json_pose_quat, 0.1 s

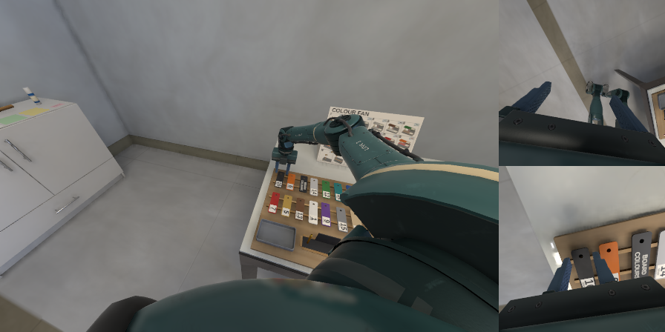R 510 -529 44, -1 0 -100, -78 -62 1, 41. L 405 340 400, 0 0 -100, 0 -100 0, 110. Base. Head -35 41. Camera 99 -48 613, 62 -43 -66, -57 -82 0
{"right": {"position": [0.510, -0.529, 0.044], "rotation": [0.004, 0.900, -0.435, -0.004], "gripper": 0.041}, "left": {"position": [0.405, 0.340, 0.400], "rotation": [0.000, -1.000, 0.000, 0.000], "gripper": 0.110}, "base": [0.000, 0.000, 0.000], "head": [-0.602, 0.720]}

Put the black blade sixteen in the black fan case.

{"right": {"position": [0.512, -0.529, 0.033], "rotation": [0.004, 0.900, -0.436, -0.002]}}
